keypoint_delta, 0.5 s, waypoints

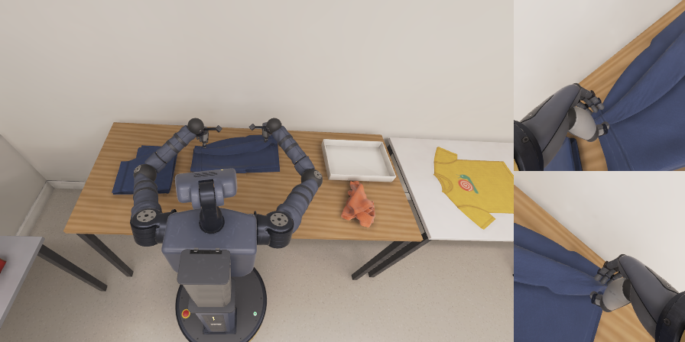R 118 1062 1021, 0 100 0, -8 0 100, 24, tips 16 29 123, 21 67 125, 4 69 125, -13 70 121, -28 72 109. L -205 1059 959, 0 99 -11, 2 -11 -99, 28, tips 15 -26 124, 21 -68 125, 4 -70 125, -13 -70 122, -27 -72 109. Base. Camera 1152, 5 80 60, 100 -7 0

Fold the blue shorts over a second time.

R477523485502500494494500505t500495501i500502501m500500501r500500500l500501500 L536522489499504511498498521t500502500i500498500m500501500r500499500l500500500 B500500500
